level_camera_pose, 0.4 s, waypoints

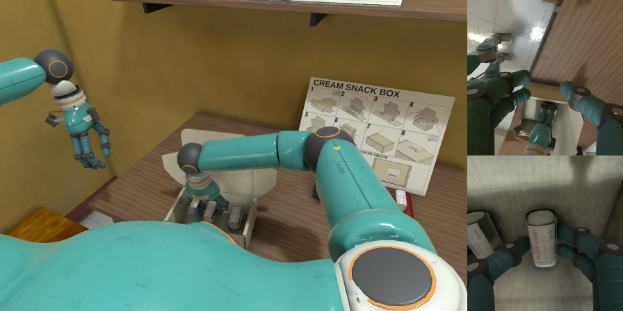R -94 639 606, 6 97 24, -97 0 24, 27, tips 0 -24 145, 12 20 147, -12 20 146. L -349 445 611, 14 99 -3, 11 1 99, 32, tips 0 25 145, 12 -24 146, -12 -24 146. Base. Camera 676, -2 59 80, 100 4 0
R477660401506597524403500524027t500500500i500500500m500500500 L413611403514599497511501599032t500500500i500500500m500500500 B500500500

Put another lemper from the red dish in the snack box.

R477661401506597523403500525013t500505498i500496499m500496499 L412611403514599497511501599032
